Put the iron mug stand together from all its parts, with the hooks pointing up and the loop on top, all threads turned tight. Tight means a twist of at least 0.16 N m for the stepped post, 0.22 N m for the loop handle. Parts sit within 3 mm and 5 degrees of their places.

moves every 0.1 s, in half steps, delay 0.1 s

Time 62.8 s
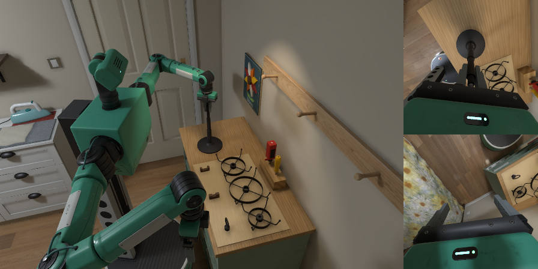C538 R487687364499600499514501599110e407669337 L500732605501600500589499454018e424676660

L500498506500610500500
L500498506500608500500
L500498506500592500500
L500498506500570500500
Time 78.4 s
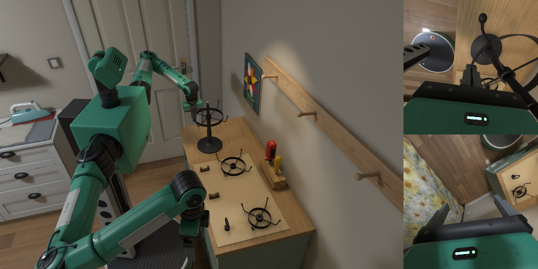C538 R487686364499600499514501599110e406667337 L478744600502600502597497524003e409670660

L496498499
L497498497
L500498497
L500498500
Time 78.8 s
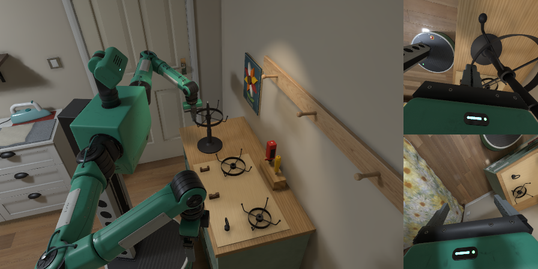C538 R487686364499600499514501599110e406667337 L478745600503600502597497524003e409670660

L499498501
hold
L497498500
hold
hold
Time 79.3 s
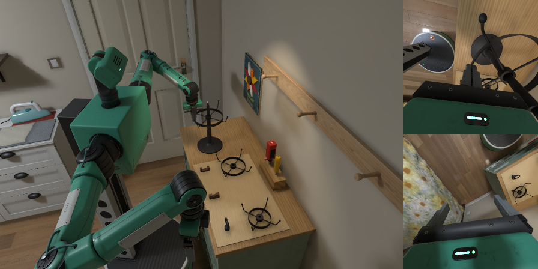C538 R487686364499600499514501599110e406667337 L478745600502600502597497524003e410670660

hold
L499508501
L499520501
L497530500
L497536500
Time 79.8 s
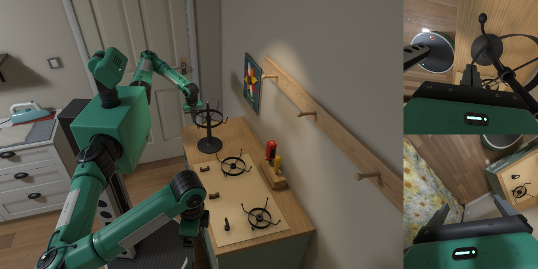C538 R487686364499600499514501599110e406667337 L478748600502600502597497524003e411670660

L497540500
L497542500
L497542500
L497538500
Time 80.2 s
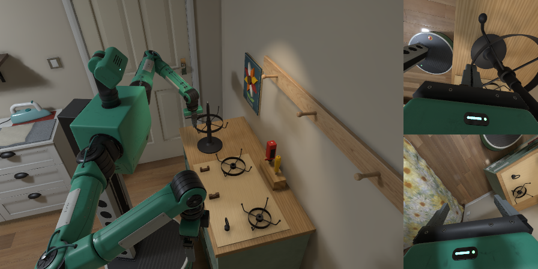C538 R487686364499600499514501599110e406667337 L478757600503600502597497524003e415670660

L497530500
L497522500
L497514500
L497508500500500500500
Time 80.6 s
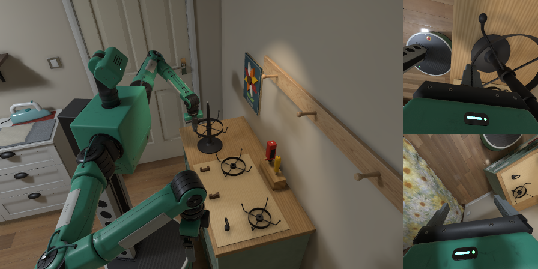C538 R487686364499600499514501599110e406667337 L478765600503600502597497523003e419671660

hold
hold
hold
L497500500500500500513
hold
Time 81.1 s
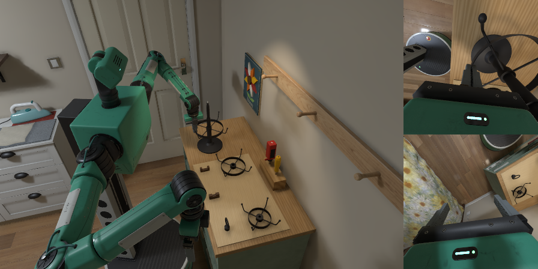C538 R487686364499600499514501599110e406667337 L478767600502600502597497523003e420671660

hold
hold
hold
hold
L499486499
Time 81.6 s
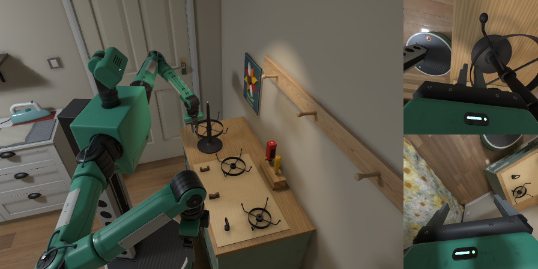C538 R487687364499600499514501599110e406667337 L478767600502600502597497523016e420671660

L499468499
L499442501e468500503
L500420500
L501402496
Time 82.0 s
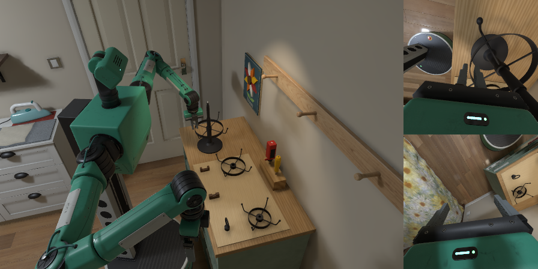C538 R487687364499600499514501599110e406667337 L478757600502600502597497524016e416671660

L509398487499500501504
L528420461
L547446434
L560470417
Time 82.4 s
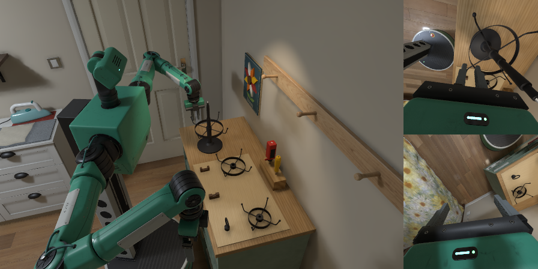C538 R487686364499600499515501599110e406667337 L482738594502600501597498524020e415671660

L563488411
L561498409e644514464
L560506411499500501500e637512451
L556522415e624514445
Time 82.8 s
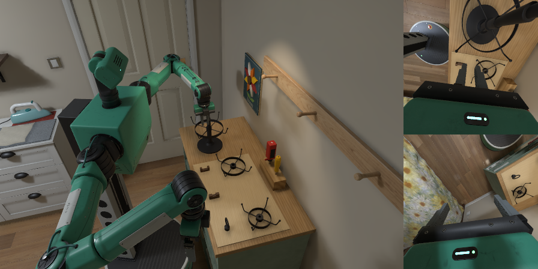C538 R488687364499600499514501599110e406667337 L497736574501600501597499524020e446675655

L552544420
L546564431
L538580443
L529592456497502500500
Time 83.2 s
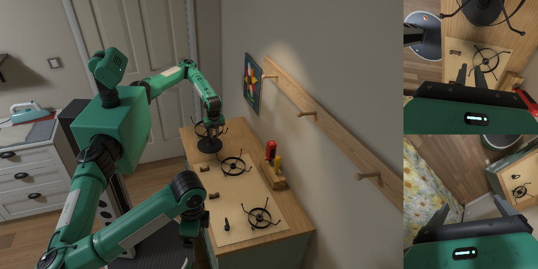C538 R487687364499600499514501599110e406667337 L509747557500600501597500524020e470680643

L523598466
L520594472e535540462
L517582475e531530466
L511558483e521524474
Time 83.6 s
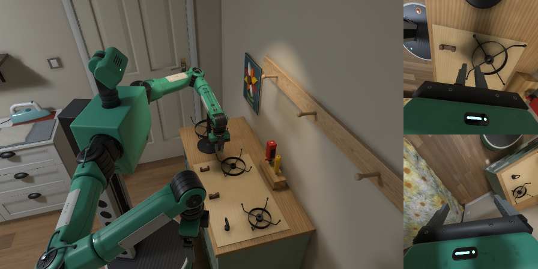C538 R487686364499600499514501599110e406667337 L514768548499600500597501523020e481690633

L505536491e511522483
L503520497e505512491
L500512500
L500504500
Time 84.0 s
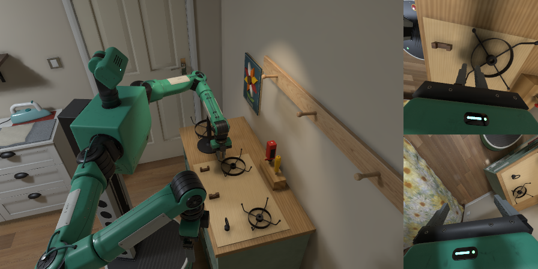C538 R487687364499600499514501599110e406667337 L516776546500600500597500523020e484694629

hold
hold
L499512501
L499526501
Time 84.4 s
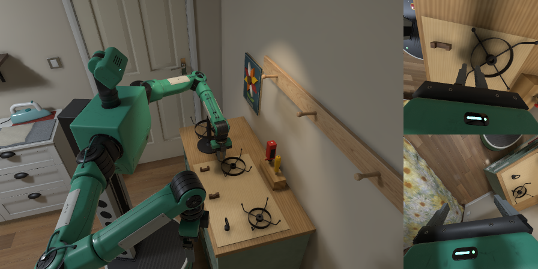C538 R487687364499600499514501599110e406667337 L517776546500600499597500523020e484694629

L496552502501500501500
L502502504500500500500
hold
hold
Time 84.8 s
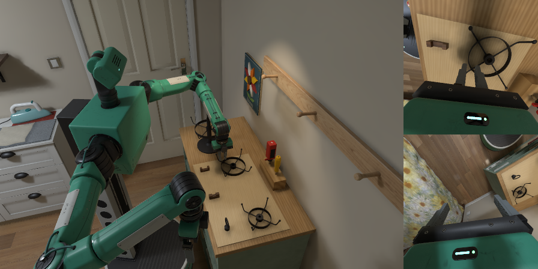C538 R487687364499600499514501599110e406667337 L519777546502600499597498524020e484694629

hold
hold
L500500503500500500500
Le508484497
Le513474495
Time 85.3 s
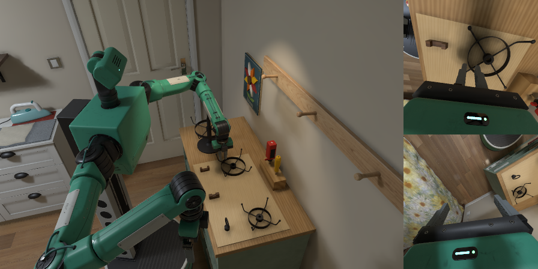C538 R487687364499600499514501599110e406667337 L519777546502600499597498524020e484694629

Le512476492
hold
hold
hold
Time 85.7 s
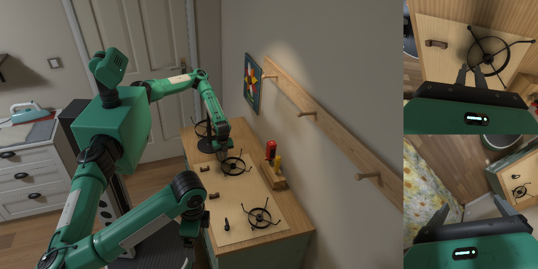C538 R487686364499600499514501599110e406667337 L519777546502600499597498524020e486690628

hold
L499488501
L499474501
L499454501
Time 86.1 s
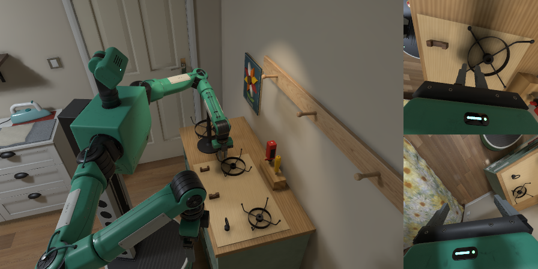C538 R487686364499600499514501599110e406667337 L519775546502600499597498524020e486690628

L499438501
L499434501
L499438501
L499454501
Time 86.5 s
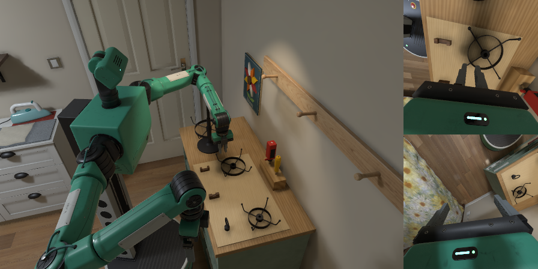C538 R487686364499600499514501599110e406667337 L519762546503600499597498524020e484685631

L500470500
L499484501
L499490501
L499494501
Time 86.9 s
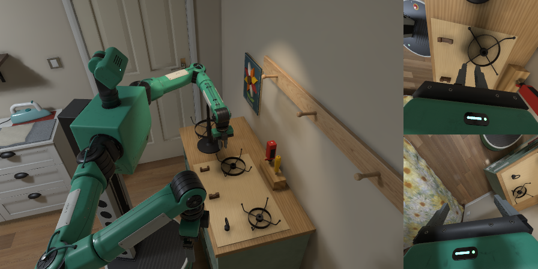C538 R487687364499600499514501599110e406667337 L519756546502600499597498524020e484682631

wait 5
L497500503
hold
hold
hold
L497514500e505502494
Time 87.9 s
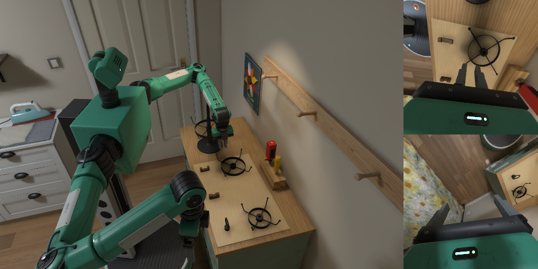C538 R487687364499600499514501599110e406667337 L519755546502600499597498524020e484682632

L496534502e505508494
L494560500e508522488
L492582500501500501500
L490596502500500503500
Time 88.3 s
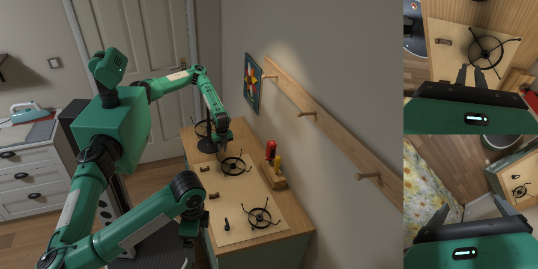C538 R487687364499600499514501599110e406667337 L518766546502600500597498524020e485684630

L490602502500500503500
L492600500
L494590500e510538477
L500502503
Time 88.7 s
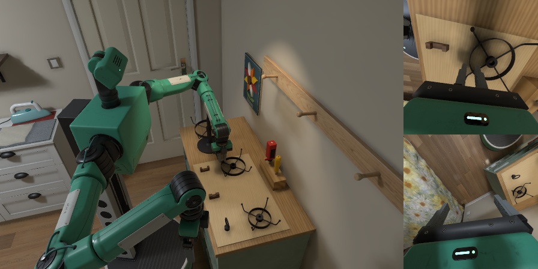C538 R487687364499600499514501599110e406667337 L517780546501600500597499524020e486692627

hold
hold
hold
hold
L500500503
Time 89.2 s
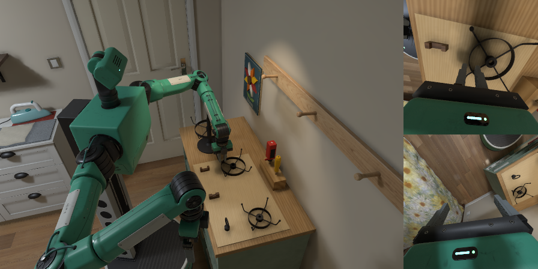C538 R487687364499600499514501599110e406667337 L518780546501600500597499524020e486692627

Le507490495
Le511480494
hold
R496496502
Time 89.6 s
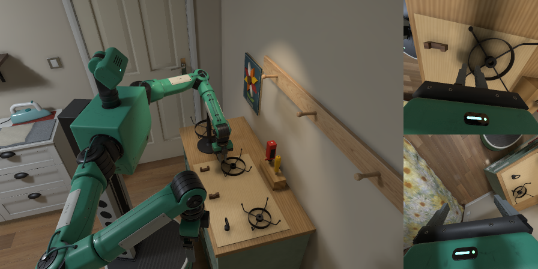C538 R488687364499600499514501599110e406667337 L518781546500600500597500524020e487690626

hold
hold
hold
L499490501
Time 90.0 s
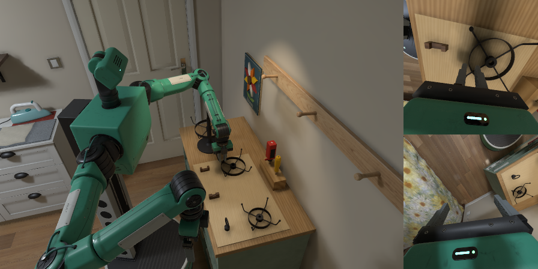C538 R487686364499600499514501599110e406667337 L518781546500600500597500524020e487690626

L499476501
L499454501
L499436501
L499432501
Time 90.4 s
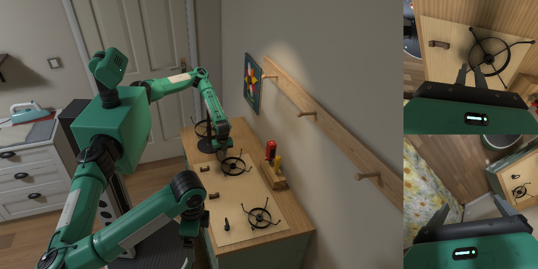C538 R487686364499600499514501599110e406667337 L518773546500600500597500524020e487687628

L499438501
L499454501
L499472501
L499482501
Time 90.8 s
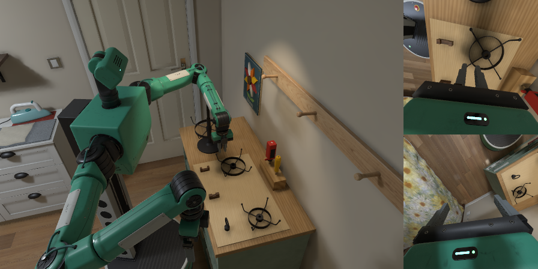C538 R487686364499600499514501599110e406667337 L518761546500600500597500524020e485682630

L499488501
hold
hold
hold
L497512500e507500493
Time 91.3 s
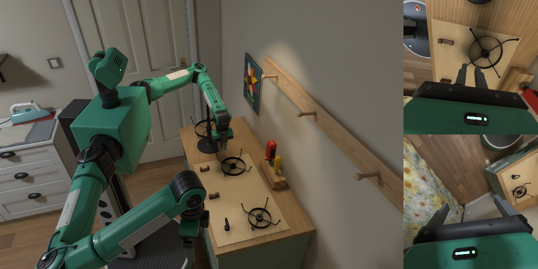C538 R487686364499600499514501599110e406667337 L518759546500600500597500524020e485681630

L496528502e507504493
L496552502
L493576502
L493590502
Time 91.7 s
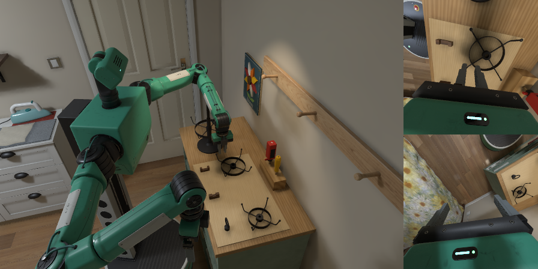C538 R487686364499600499514501599110e406667337 L518766546500600500597500524020e486683629

L493594502
L493590502
L496578502e509536478
L500500503
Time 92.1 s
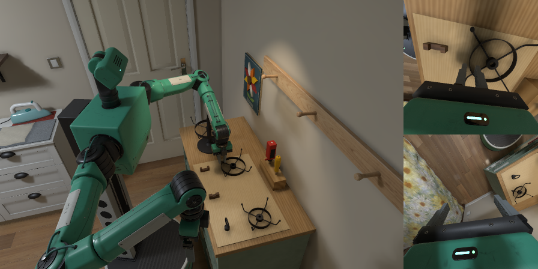C538 R487686364499600499514501599110e406667337 L517783546500600500597500524020e487691626

hold
hold
hold
hold
L500500503
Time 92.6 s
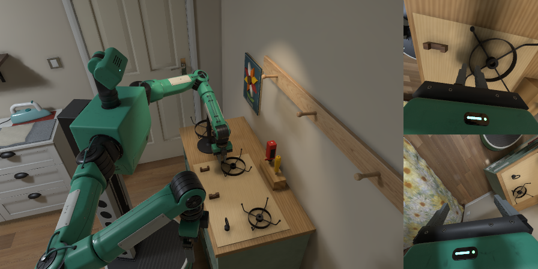C538 R487687364499600499514501599110e406667337 L518783546501600500597499524020e487691626

Le508488494
hold
Le510484492
hold
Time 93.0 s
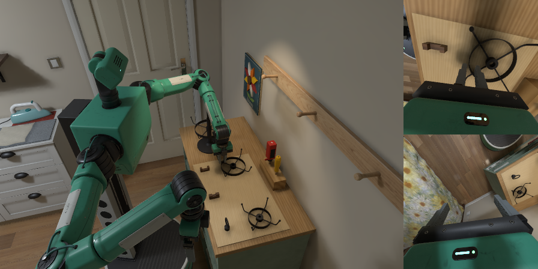C538 R488687364499600499514501599110e406668337 L518783546500600500597500524020e488690626

hold
hold
hold
L499488501
